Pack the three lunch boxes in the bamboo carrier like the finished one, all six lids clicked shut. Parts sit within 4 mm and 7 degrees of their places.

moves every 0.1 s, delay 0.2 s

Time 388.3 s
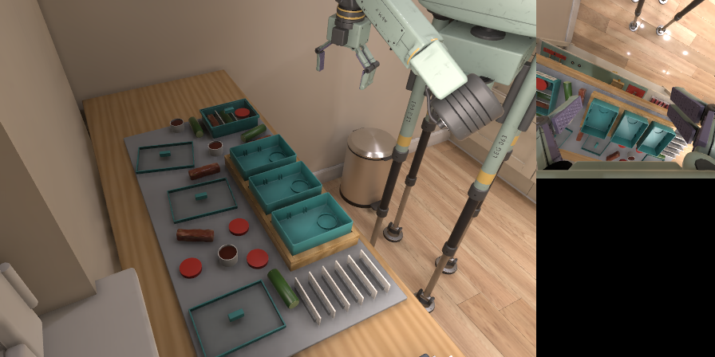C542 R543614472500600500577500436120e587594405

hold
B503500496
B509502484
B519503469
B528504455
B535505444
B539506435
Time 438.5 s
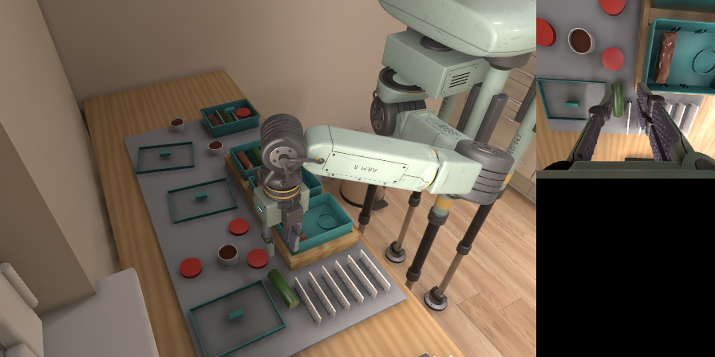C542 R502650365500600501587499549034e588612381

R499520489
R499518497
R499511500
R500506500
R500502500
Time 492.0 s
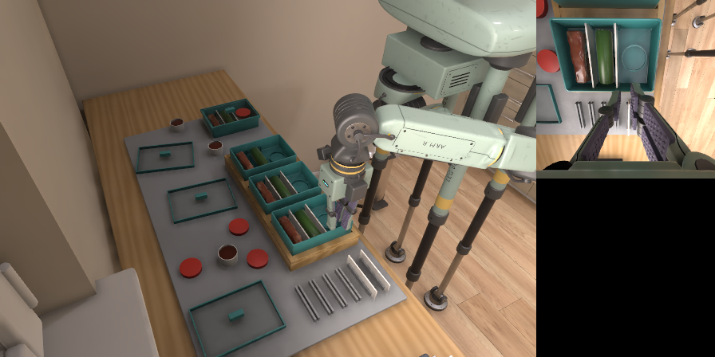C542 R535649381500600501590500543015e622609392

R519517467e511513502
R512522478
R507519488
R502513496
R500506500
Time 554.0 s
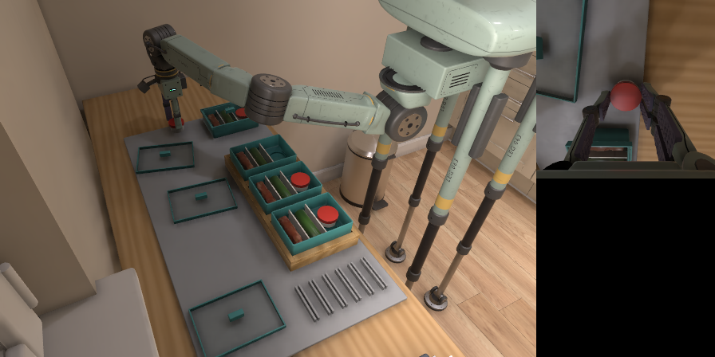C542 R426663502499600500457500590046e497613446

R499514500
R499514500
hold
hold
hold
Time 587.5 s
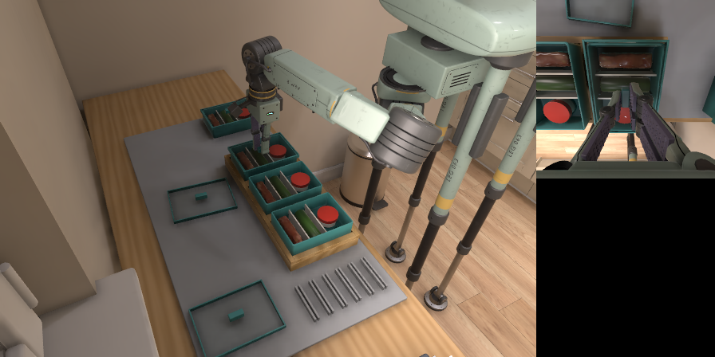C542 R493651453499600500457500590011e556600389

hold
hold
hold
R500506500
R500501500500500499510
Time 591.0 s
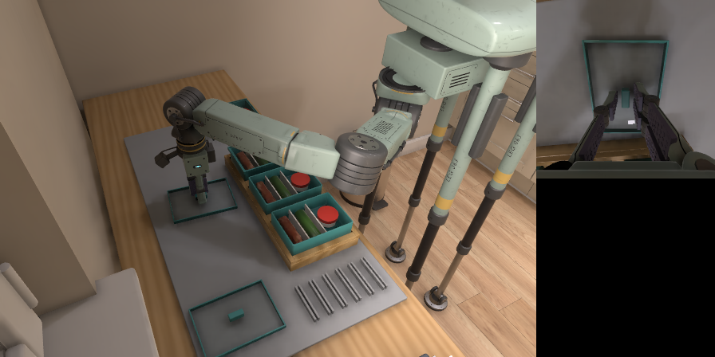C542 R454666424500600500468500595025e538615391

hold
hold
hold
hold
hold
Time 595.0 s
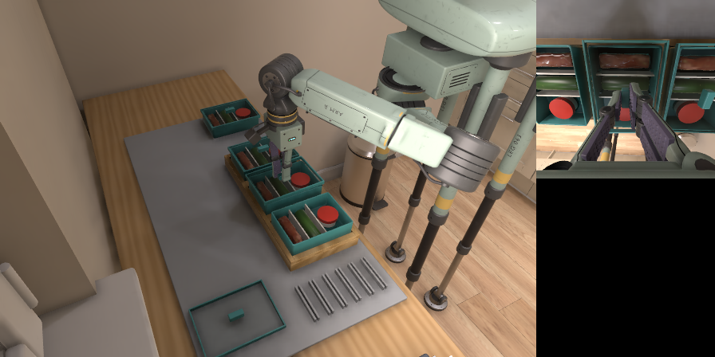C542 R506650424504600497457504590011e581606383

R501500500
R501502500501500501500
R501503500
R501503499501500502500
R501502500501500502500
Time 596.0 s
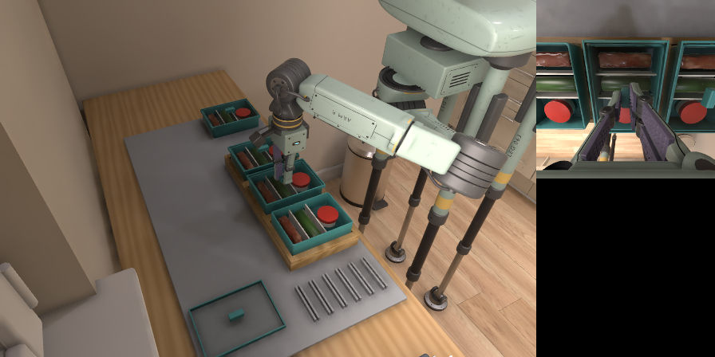C542 R507651424500600500457500590011e585609382

hold
R500504500
R500507500
R500509500
R500511500
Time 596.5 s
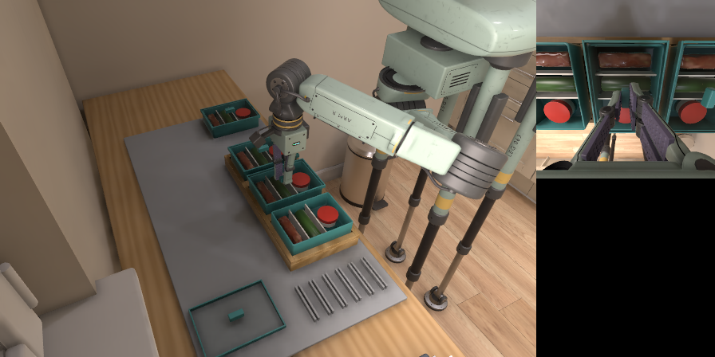C542 R507651424500600500457500590011e585609382

R500512500
hold
R500512500
hold
hold
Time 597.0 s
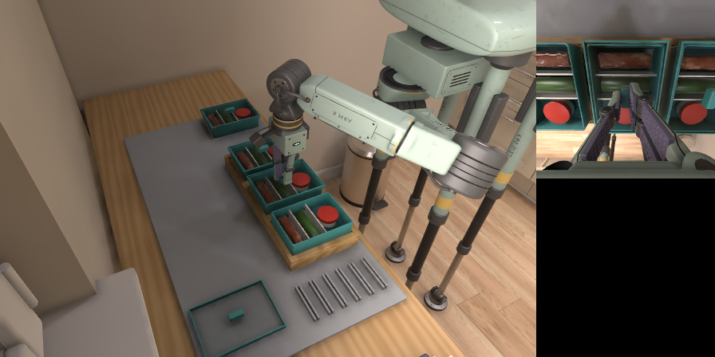C542 R507651424499600500457500590011e585609382

hold
hold
hold
hold
R500506500
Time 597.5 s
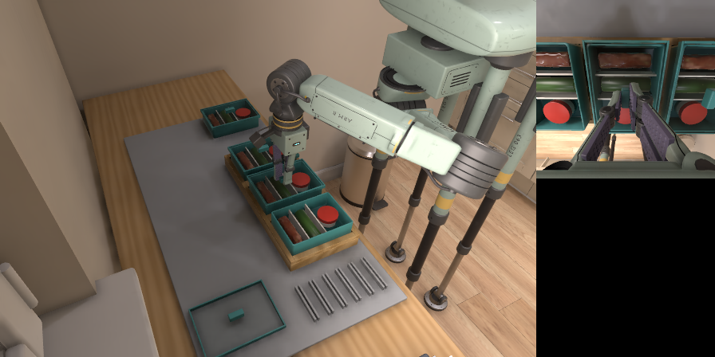C542 R507651424499600500457500590011e585609382

R500502500500500500510
R500501500500500500509
hold
R501500500
R500499500
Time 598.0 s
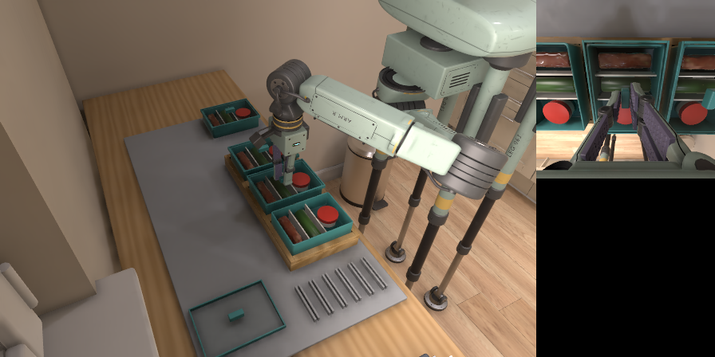C542 R507651424499600500457500590021e585609382

R500495500
R500491500500500500504
R499486498
R498483494
R495488485
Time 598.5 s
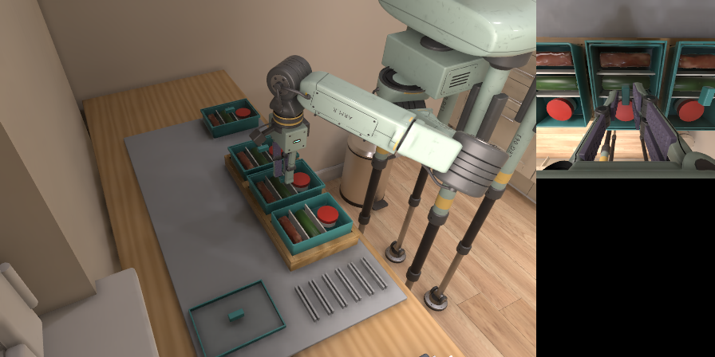C542 R507647423499600500457500590025e585607382

R492495475
R488499463
R486500454
R485501451e500495502
R484501451e498492503
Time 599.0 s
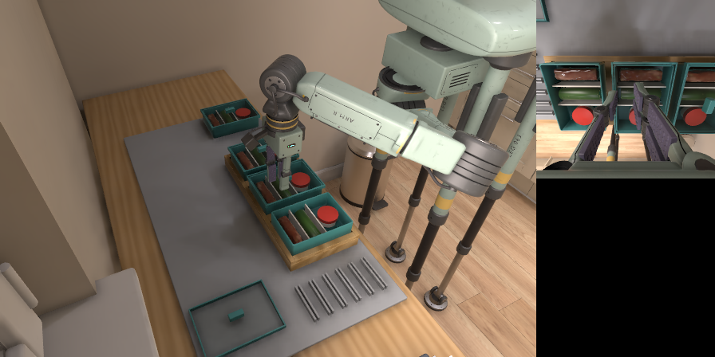C542 R502644408500600500457500590025e585609382

R484499450e493497501
R484500450
R484503450
R484506450
R484511451
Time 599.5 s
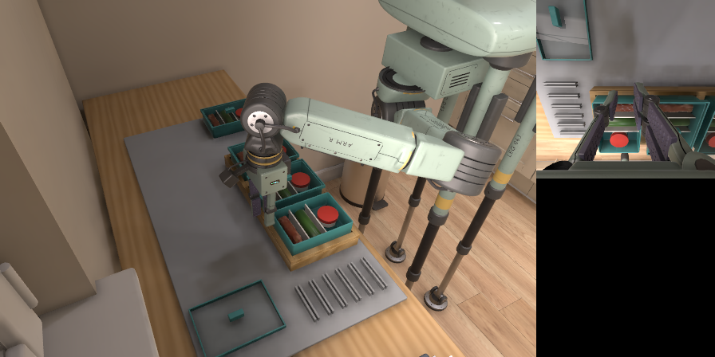C542 R493645379500600501457499590025e581608382

R484516452499500500500
R485519453
R485521454
R486521457
R487519463
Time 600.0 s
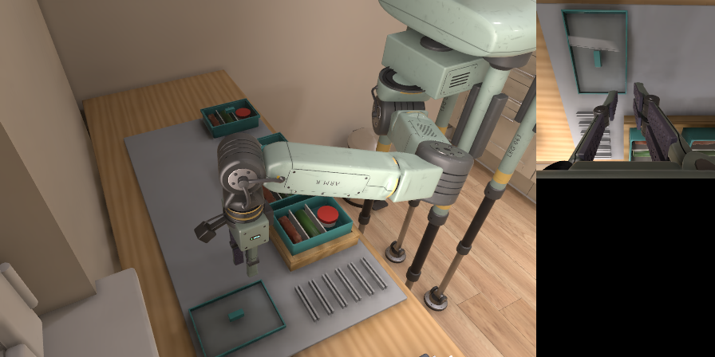C542 R486653357500600501457499590025e569613381

R490514473
R493509482
hold
R499501498
hold
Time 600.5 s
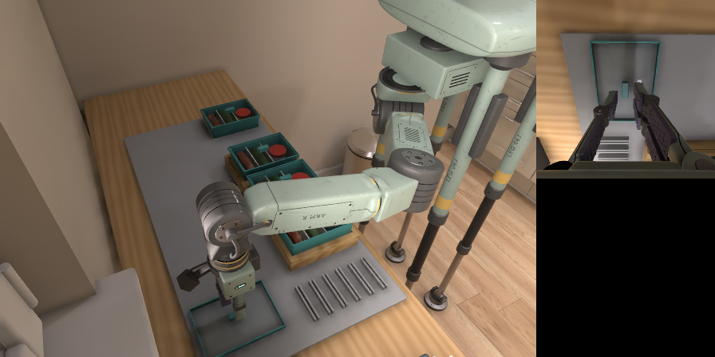C542 R481659344500600500457500590025e561617382

hold
R500510500
R500519501
R500519501
R500511501
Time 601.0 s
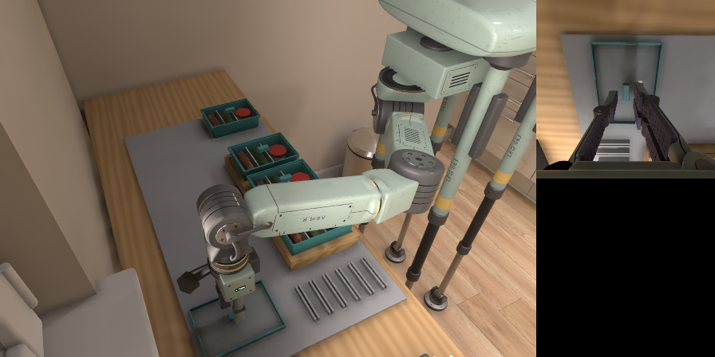C542 R481664344500600500457500590025e562619381

hold
R500502500
hold
R500500500500500500482
hold
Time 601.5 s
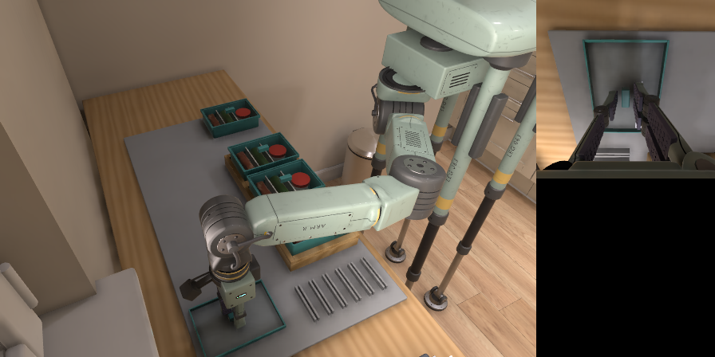C542 R481666344500600500457500590025e563620381

hold
hold
hold
hold
hold
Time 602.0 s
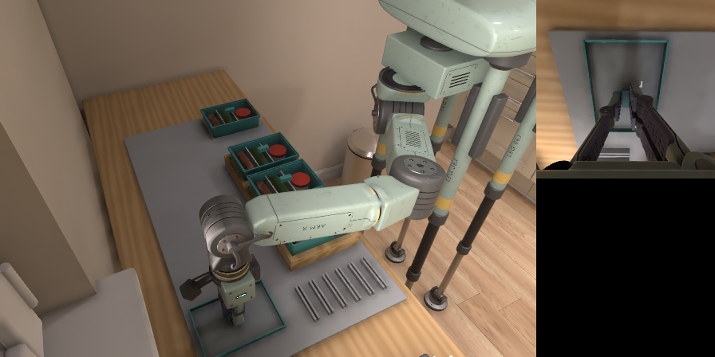C542 R481666344500600500457500590012e563620381

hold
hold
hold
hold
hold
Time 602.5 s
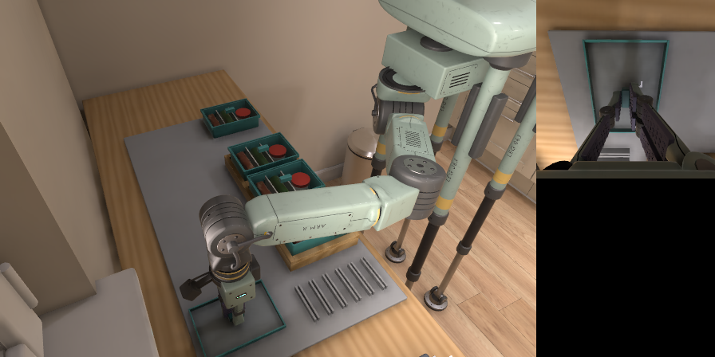C542 R481666344500600500457500590011e563620381

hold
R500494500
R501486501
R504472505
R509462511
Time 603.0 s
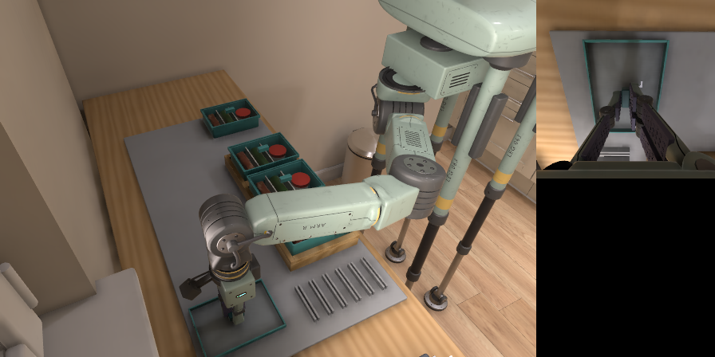C542 R481664344500600500457500590011e563619381

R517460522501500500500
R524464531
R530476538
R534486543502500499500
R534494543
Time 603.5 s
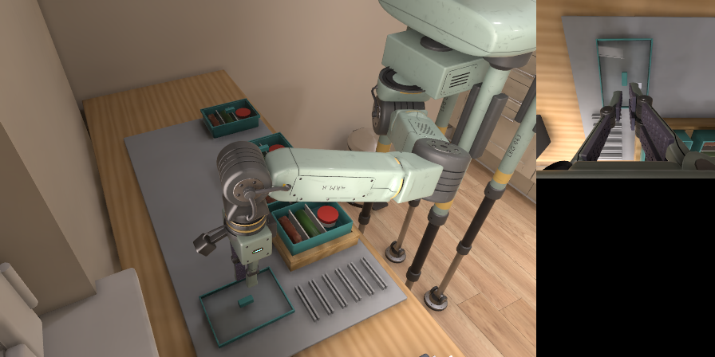C542 R491646357499600500457500590004e575610382

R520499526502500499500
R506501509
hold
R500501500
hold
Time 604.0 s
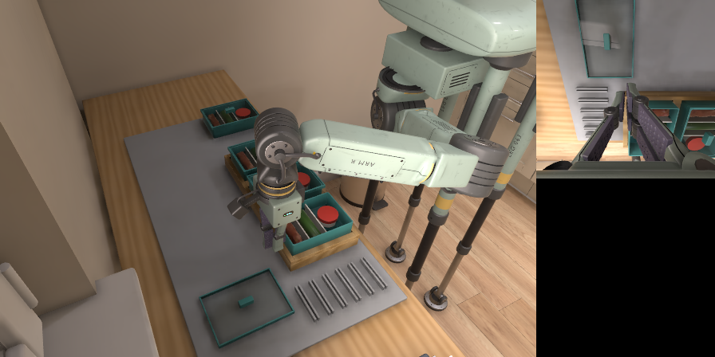C542 R500644369500600502457499590003e586608382

R498501498500500500521
R495504494
R490510488
R482518479499500500500
R477524473
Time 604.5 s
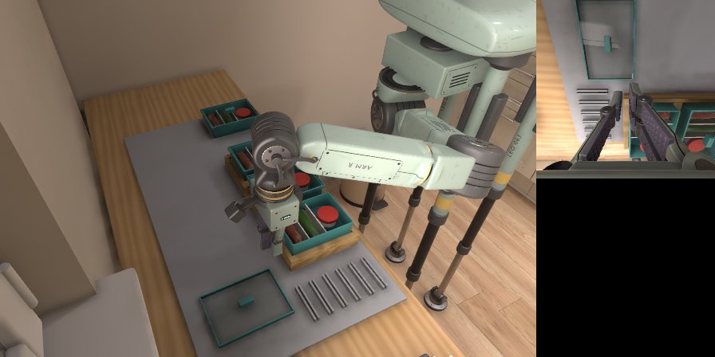C542 R497647365500600502457499590023e583610382

R475527471499499500500
R478524474499499501500
R484517481
R490510488
R495504494
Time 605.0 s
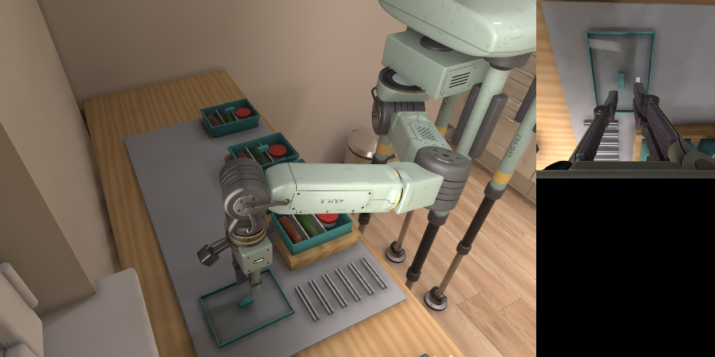C542 R487659352500600501456499590024e571615380

hold
R501500500499500500500
hold
R500500500
R500504500
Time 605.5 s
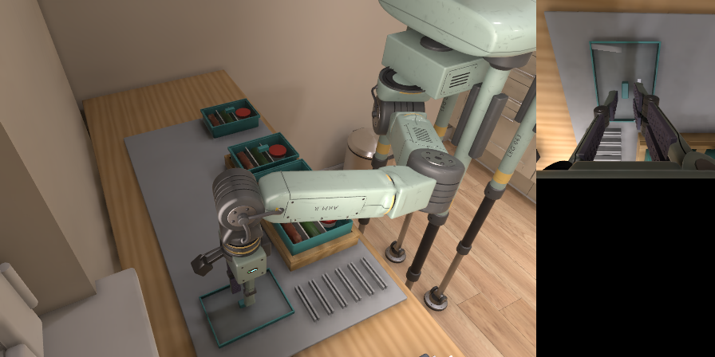C542 R486659351500600500456500590024e570616380

R500513500
R501519499
R500516499
R500509500
R500504501
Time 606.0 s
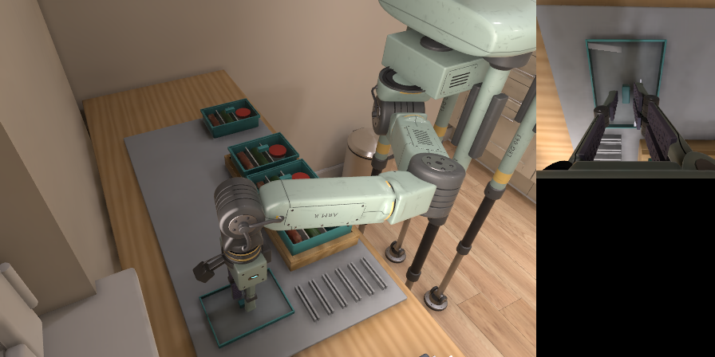C542 R486666351500600500456500590024e570619380

R500501500
hold
R500500500500500500483
hold
R500500500
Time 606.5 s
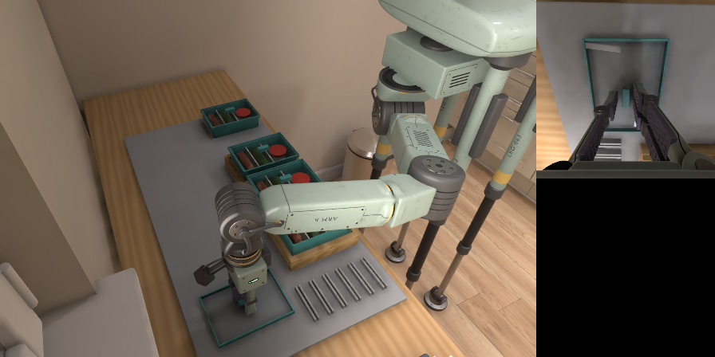C542 R486666351500600500456500590024e571619379

hold
hold
hold
hold
hold
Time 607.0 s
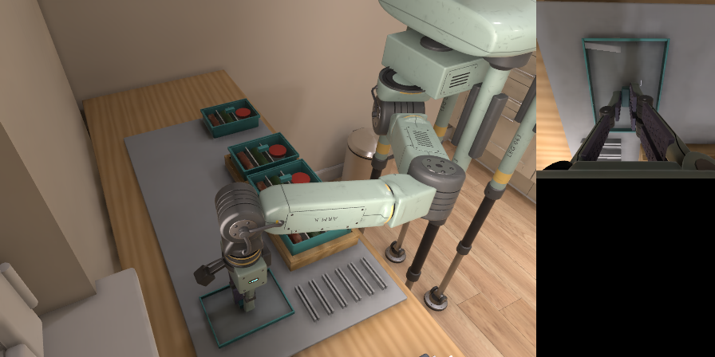C542 R486666351500600500456500590012e571619380

hold
hold
R500493500
R500485500
R500472501
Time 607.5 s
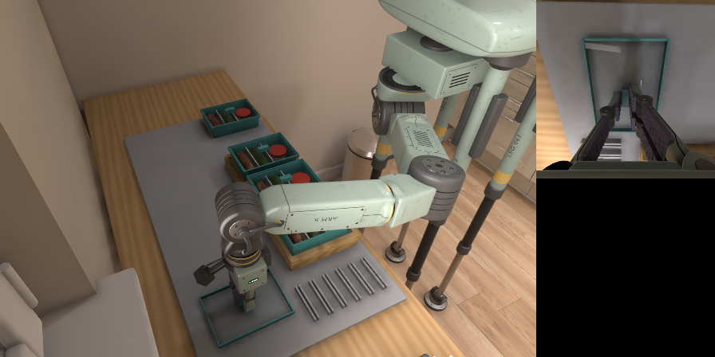C542 R486666351500600500456500590011e571619380

R501463502
R507461508
R513463517
R523474528501500500500
R529487536
